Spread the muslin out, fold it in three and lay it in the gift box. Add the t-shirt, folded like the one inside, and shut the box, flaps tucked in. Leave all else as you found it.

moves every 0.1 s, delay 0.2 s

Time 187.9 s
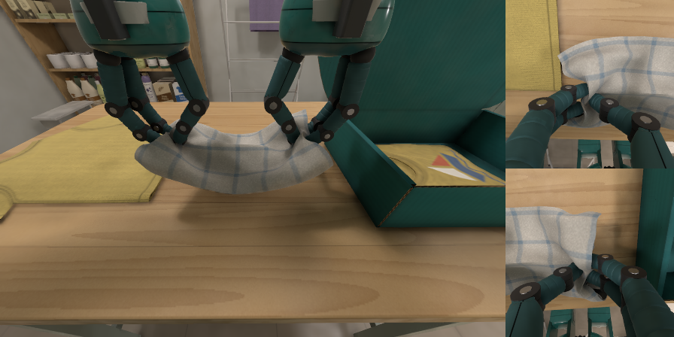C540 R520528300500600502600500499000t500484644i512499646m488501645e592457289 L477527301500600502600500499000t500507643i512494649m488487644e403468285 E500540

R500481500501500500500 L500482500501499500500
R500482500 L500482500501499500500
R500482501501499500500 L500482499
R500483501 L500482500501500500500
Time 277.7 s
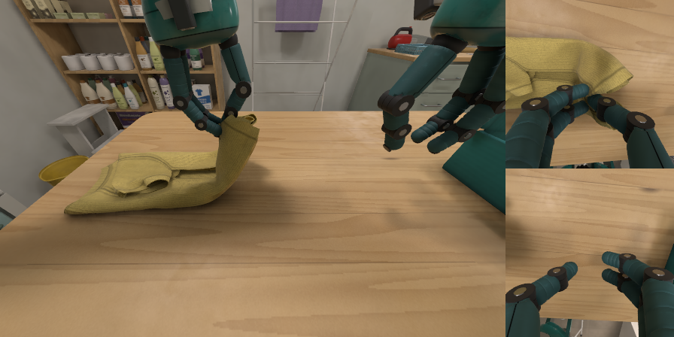C540 R549527294500600500599500514028t500477645i512522646m488522646e618452271 L491526308515599500599485505000t500506646i512491646m488492647e411470288 E500540

L476495499500500496500
L476496499500500496500e474495484
L476497499499500496500e475494483
L476498499499500496500
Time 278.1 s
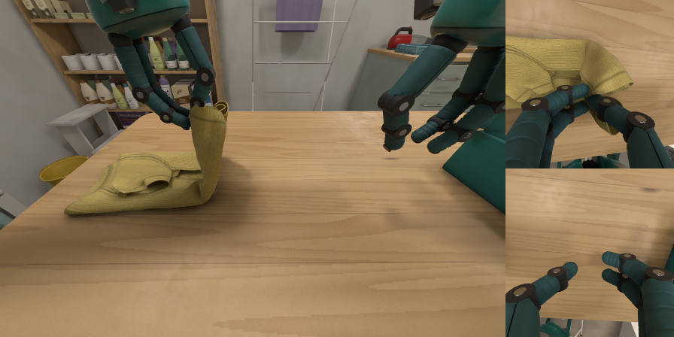C540 R549527294500600500599500514028t500477645i512522646m488522646e618452271 L480523308522598500598478504000t500506646i512491646m488492647e399468282 E500540

L477499499500500496500
L486500499
L495500500
hold
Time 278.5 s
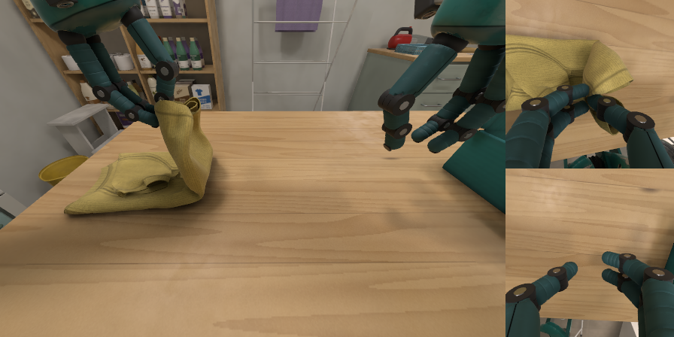C540 R549526294500600500599500514028t500477645i512522646m488522646e618452271 L470522307527596500596473504000t500506646i512491646m488492647e389467274 E500540

hold
hold
hold
hold
hold
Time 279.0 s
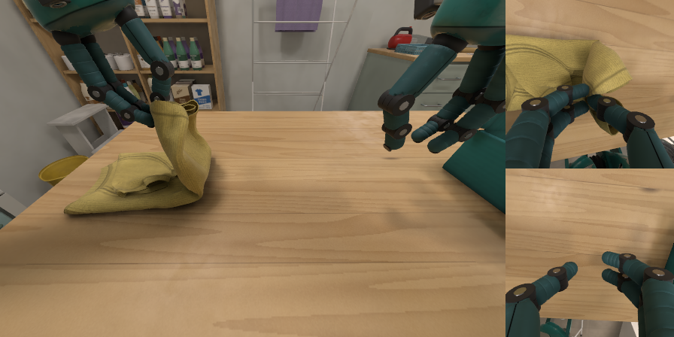C540 R549527294500600500599500514028t500477645i512522646m488522646e618452271 L470522307527596500596473504000t500506646i512491646m488492647e388466273 E500540

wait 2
L490501500500500498500
L480502499500500496500
L475503499500500496500
L476504499500500496500
L478505499500500496500
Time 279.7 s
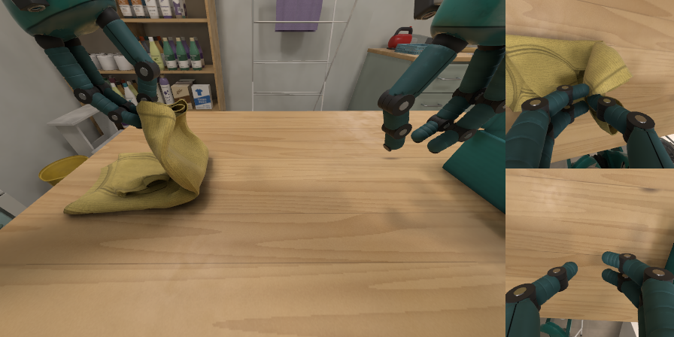C540 R549527294500600500599500514028t500477645i512522646m488522646e618452271 L465523307530595500595470504000t500506646i512491646m488492647e384466269 E500540

L479506499500500496500
L479507499500500496500
L481508499500500496500
L482509499500500496500
